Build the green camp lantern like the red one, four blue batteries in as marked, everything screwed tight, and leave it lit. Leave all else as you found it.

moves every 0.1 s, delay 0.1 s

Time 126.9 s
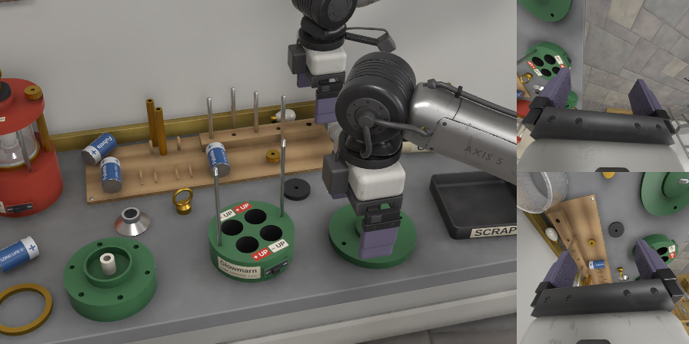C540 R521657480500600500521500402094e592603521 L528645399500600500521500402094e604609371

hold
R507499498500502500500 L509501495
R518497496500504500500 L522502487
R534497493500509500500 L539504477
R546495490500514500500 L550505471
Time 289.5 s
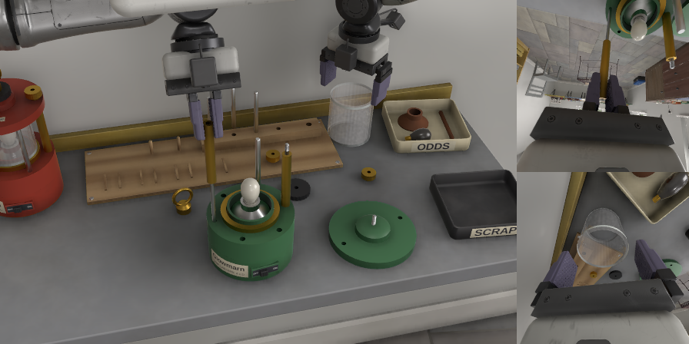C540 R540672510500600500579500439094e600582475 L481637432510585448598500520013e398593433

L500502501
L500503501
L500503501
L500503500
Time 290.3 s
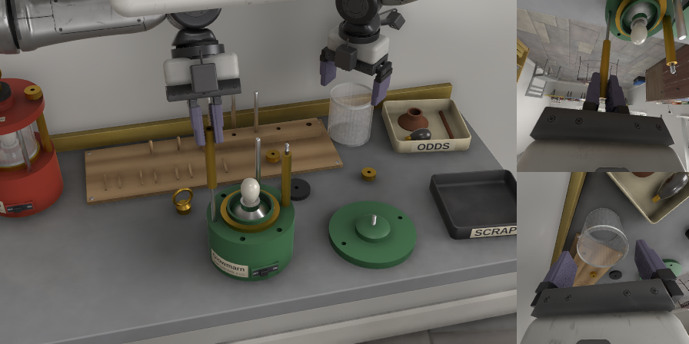C540 R540672510500600500579500439094e600582475 L481640432510584448598500520013e398593432

L500503500
L500502500
L500502500
L500502500500500500500
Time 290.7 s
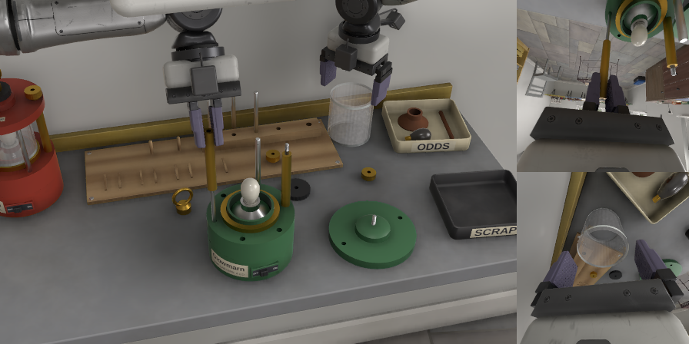C540 R540672510500600500579500439094e600582475 L481641432510584447598500520013e398593432

L500502500
L500502501501500500500
hold
L500501501
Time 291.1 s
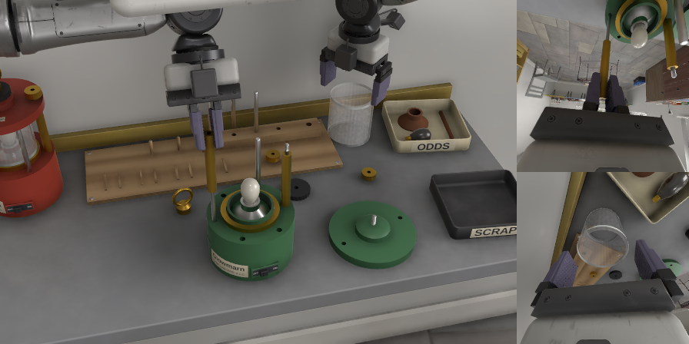C540 R540672510500600500579500439094e600582475 L481641432510585448598500520013e398594432

L500502501
L500503501
L501503500
L500502500
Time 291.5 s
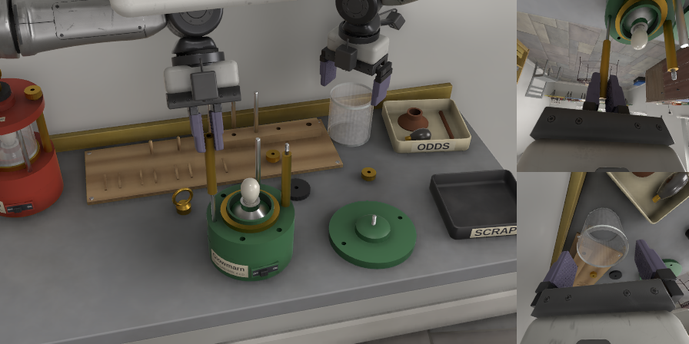C540 R540672510500600500579500439094e600582475 L481643432510585448598500520013e398594432

L500502500
L500502500
L500502500
L500503501
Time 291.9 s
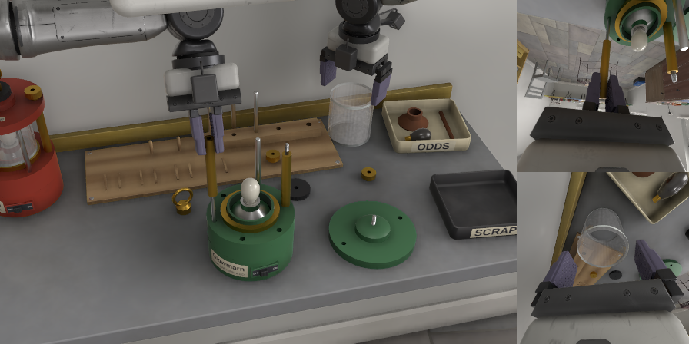C540 R540672510500600500579500439094e600582475 L481643431510585448598500520013e399594431

L500503501
L500502501
L500502500
L500503500
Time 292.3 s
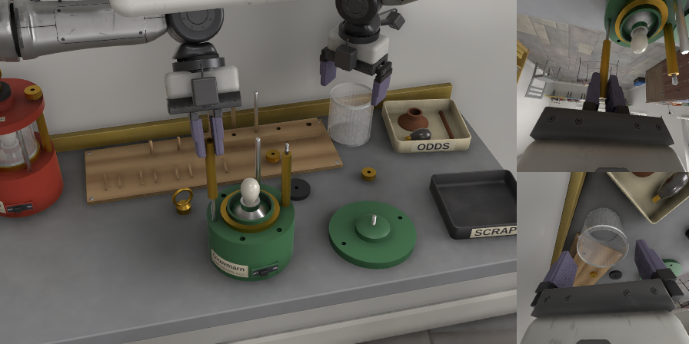C540 R540672510500600500579500439094e600582475 L481645431510585448598500520013e399594431

L500503500
L500502501
L500502501500500501500
L500503501
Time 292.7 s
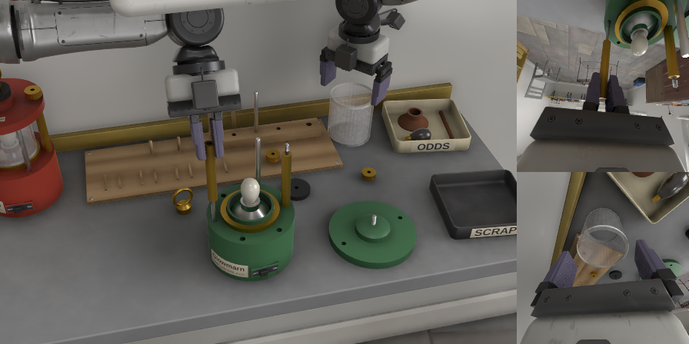C540 R540672510500600500579500439094e600582475 L481646431510585448598500520013e399594431

L500503500
L500502500
L500501500
L500502500
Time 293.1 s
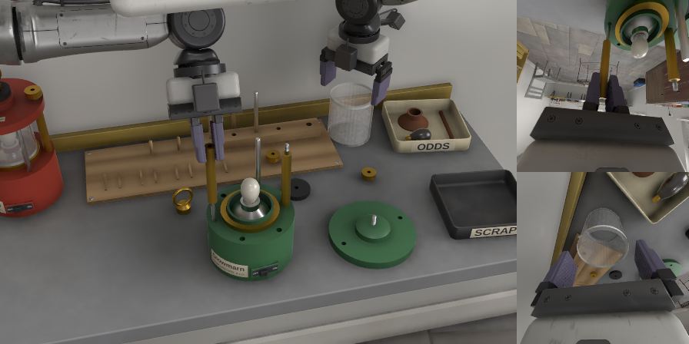C540 R540672510500600500579500439094e600582475 L481647431510585448598501520013e399595431

L500502500
L500502500
L500503500
L500503500500500500500
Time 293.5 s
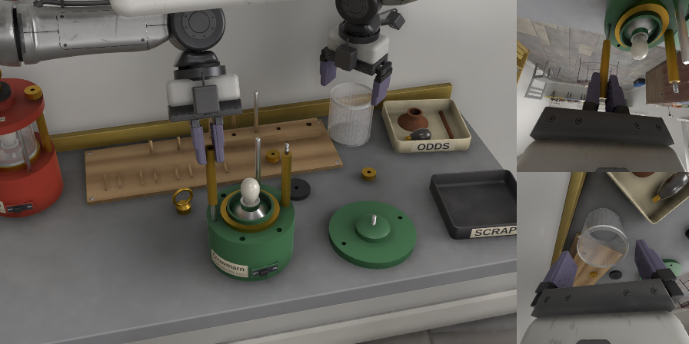C540 R540672510500600500579500439094e600582475 L481648431510585449598501520013e399595431

L500503500
L500502500501500500500
L500502501
L500502501
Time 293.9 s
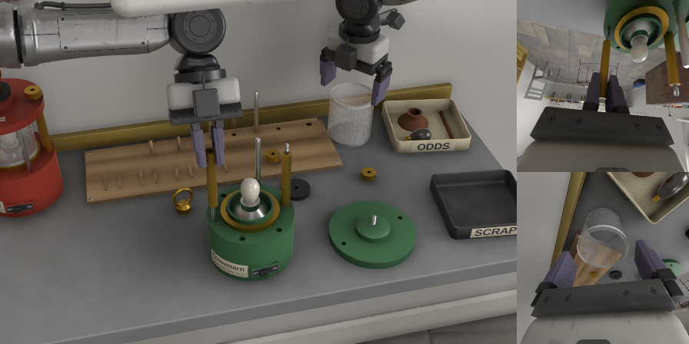C540 R540672510500600500579500439094e600582475 L481649431510586449598500520013e400595431

L500503501
L500503500
L500503500
L500502500
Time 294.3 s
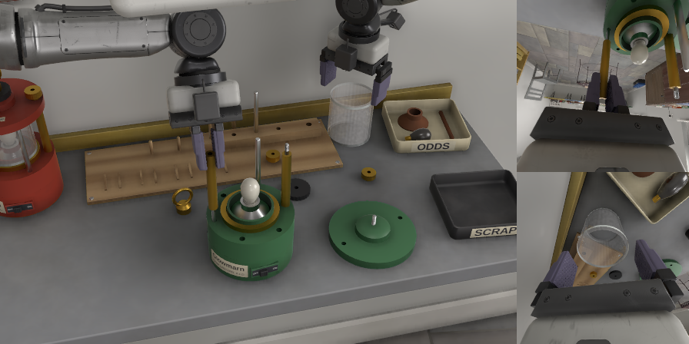C540 R540672510500600500579500439094e600582475 L481650431510586449598501520013e400595430

L500502500
L500502500
hold
hold
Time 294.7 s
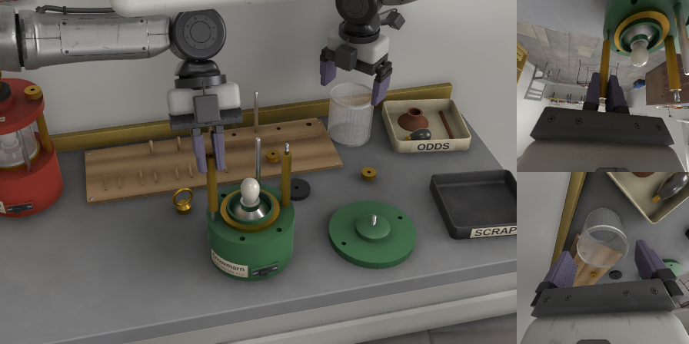C540 R540672510500600500579500439094e600582475 L481651431510586449598501520013e400596430

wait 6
L500506500
L500512500
L500515500
L500514501
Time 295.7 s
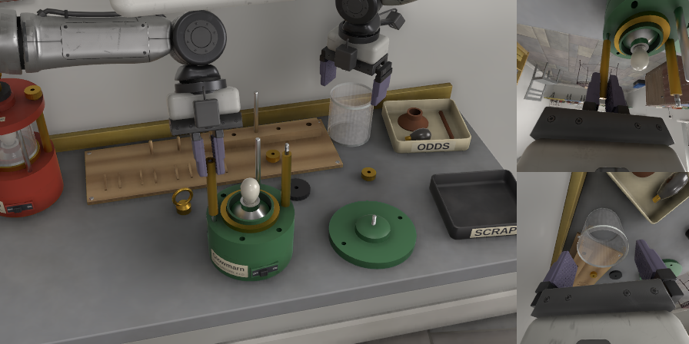C540 R540672510500600500579500439094e600582475 L481654431510586449598500520013e401596430

L500508501
hold
L500501501
hold
L500500500
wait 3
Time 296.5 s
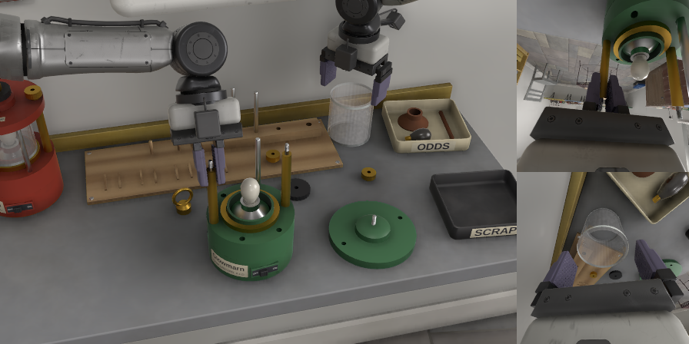C540 R540672510500600500579500439094e600582475 L481657431510586449598501520013e401597429

L500500500500500500510
L500500500500500500508
hold
hold
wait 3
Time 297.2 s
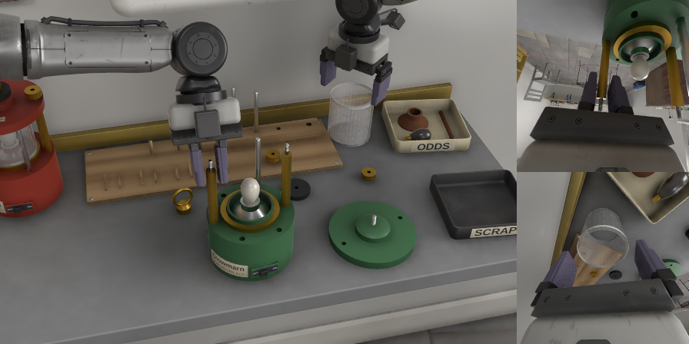C540 R540672510500600500579500439094e600582475 L481657431510586449598501520021e401597429

hold
R501510500
R501520501
R500523500 L500500500
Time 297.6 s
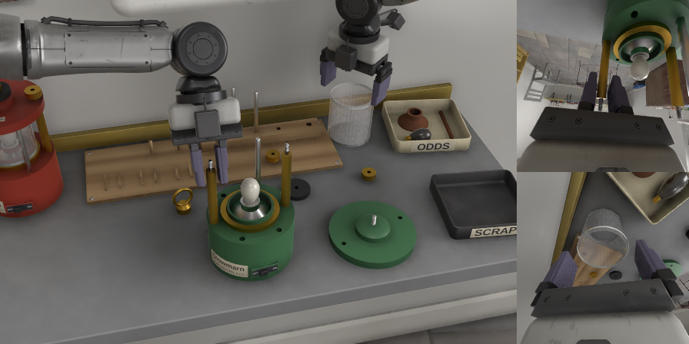C540 R541674511500600500579500439094e598584474 L481657431510586449598501520021e401597429

R500519500
R501511500
R500504500
hold
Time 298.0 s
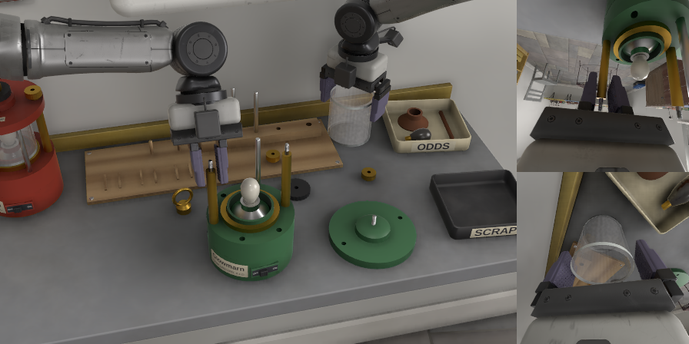C540 R541681510500600500579500439094e595586473 L481657431510586449598501520021e401597429

R500500500500500500483
hold
hold
hold
hold
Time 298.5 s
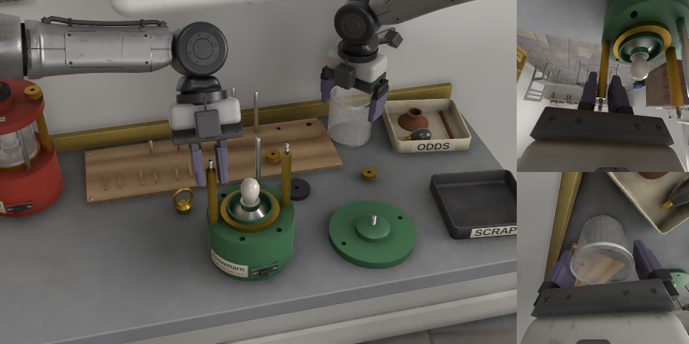C540 R541681510500600500579500439079e595586473 L481657431510586449598501520021e401597429

hold
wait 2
R500487500 L498493512
R500473499 L495486526500499500505
R497457497 L493482543503494503500
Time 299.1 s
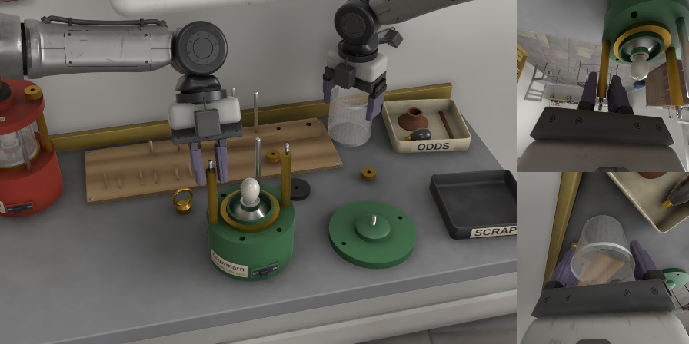C540 R541678510500600499579500439079e598584474 L480655434510586449598501520021e401595432

R493448490500499500500 L492484551506488508500
R486447478500498500500 L494491558509481512500
R481450470500498500500 L496499562511475514500
R477457462499497500500 L496504562514470515500
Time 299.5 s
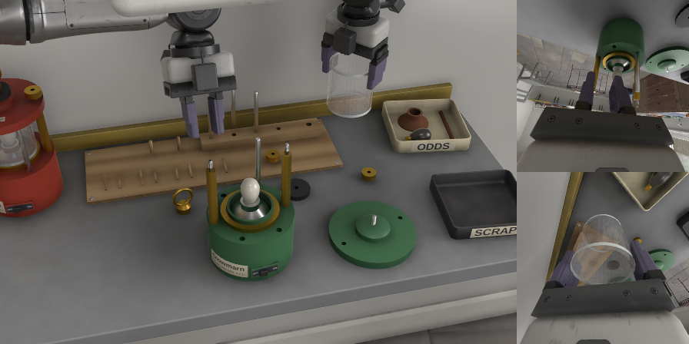C540 R537656504500600500580500441079e606577475 L478650457508591460591509541026e403591440

R474463457499497500500 L497506562515467514500
R472468454499497500500 L497507563516466512500
R471472452500497500500 L497509562516467509500
R470475451499497500500 L497518556515470507500
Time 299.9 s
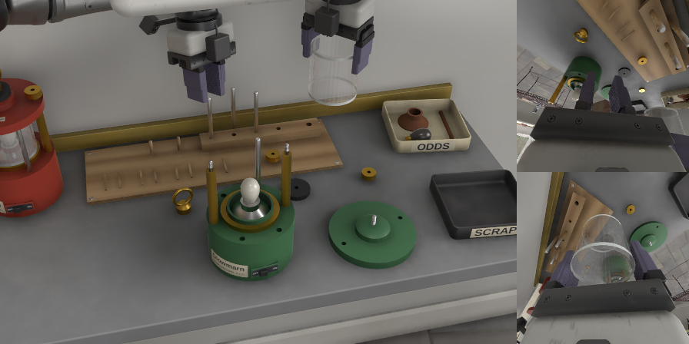C540 R526641486500600500583500444079e604579475 L477652484504599484559511580026e410591446

R469478450499497500500 L497527547513474505500
R469480450 L499530528509484503500
R469482449499498500500 L500528510504493501500
R468484448499497500500 L500518499
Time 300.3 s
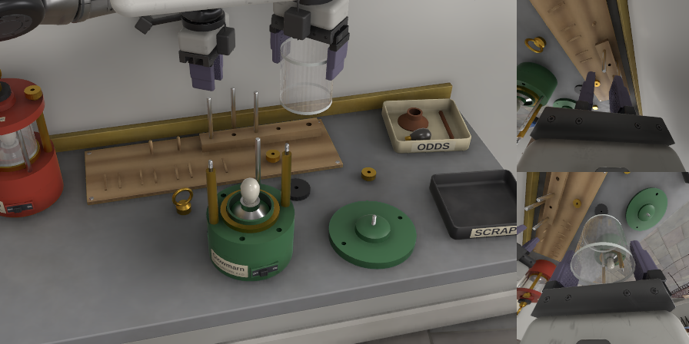C540 R513632465500600500585500447079e592587474 L476663500500600500531500595026e419593448

R468486448500497501500 L500507499501500500500
R468488448500498501500
R470494451499498500500e450515496
R479515465e467507499
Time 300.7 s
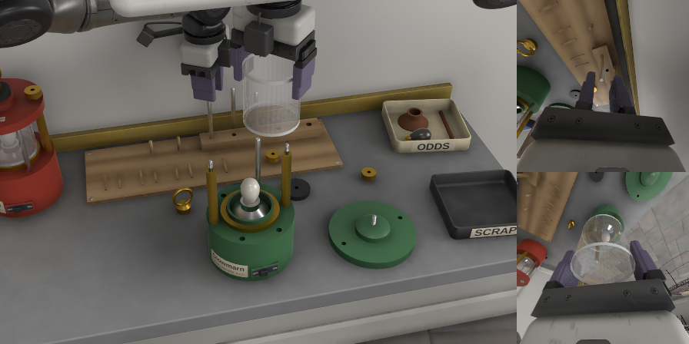C540 R499626443499600499587500450079e572597471 L476666500500600500531500595026e419594447

R489535484500499500500
R498545494 L501500500
R500545498
R500541501
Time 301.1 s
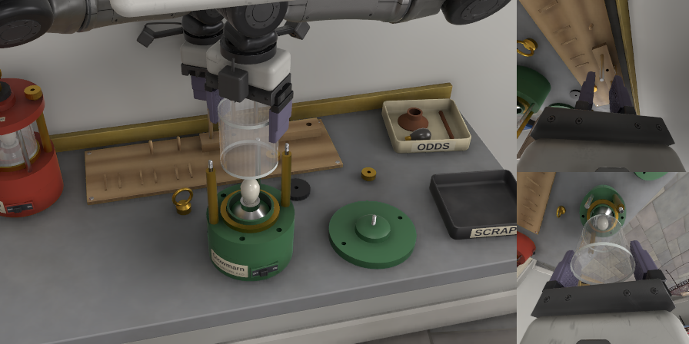C540 R494640436500600499587500451079e570599468 L476666500500600500531500595026e419594447

R500535501
R501525500
R501516500
R500507501
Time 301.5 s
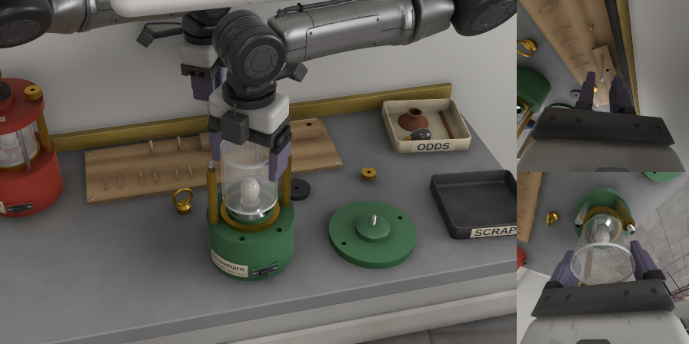C540 R494653436499600499587500451079e571601465 L476666500500600500531500595026e419594447

hold
hold
R500503501
R500507501
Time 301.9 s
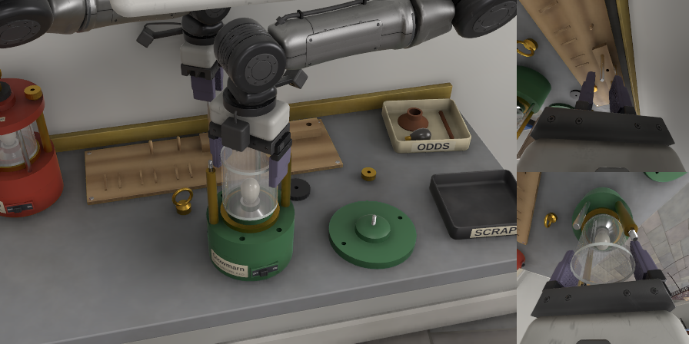C540 R494655436499600499587500451079e571601465 L476666500500600500531500595026e419594447

R500508501
R500506500
R500505500
R500505500
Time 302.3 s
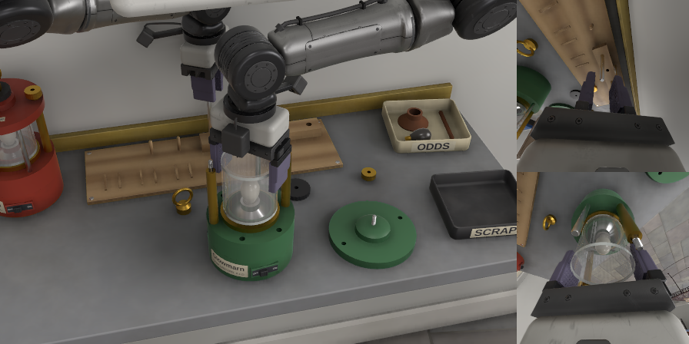C540 R494658436499600499587500451079e571601464 L476666500500600500531500595026e419594447

hold
hold
R500501500500500500508
hold
hold
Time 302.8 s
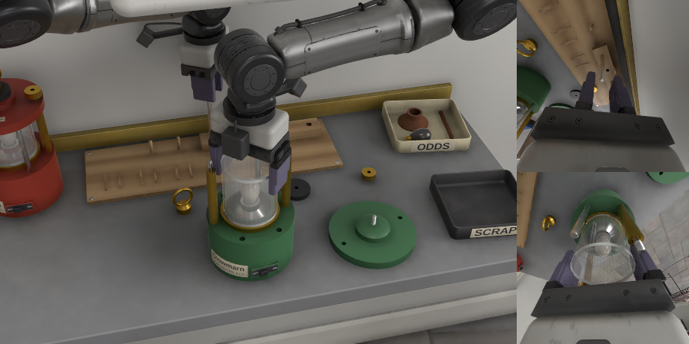C540 R494659436500600499587500451080e571601464 L476666500500600500531500595026e419594447

hold
hold
hold
R500485500 L498496500500493500500
R502470500 L497492500500485500500
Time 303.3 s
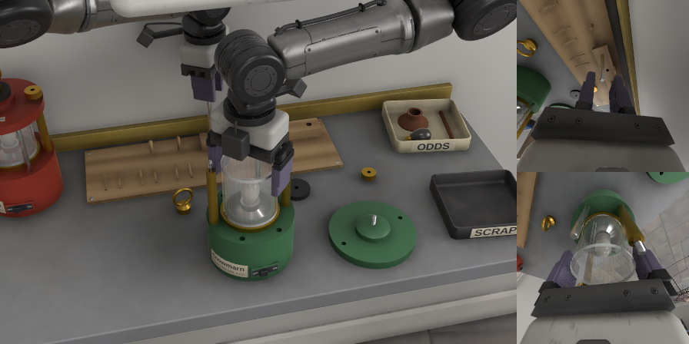C540 R494658436500600499587500451087e571601465 L476666500500600500530500595026e419594447

R509461505500503500500 L495491500500477500500
R520462511500506500500 L494493500500474500500
R535481518500510500500 L496503500500483500500
R548504524500513499500 L499512500500494500500
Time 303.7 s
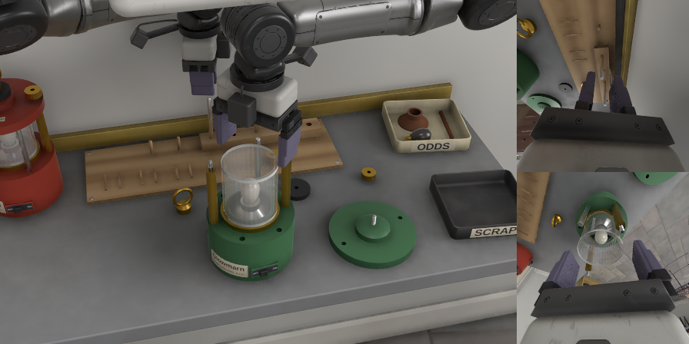C540 R500643439499600499584501446087e580597468 L474662500500600500498500600026e418596444

R555517527500516499500 L501511499
R554520527500517500500
R553520527500517500500
R553520527500517500500
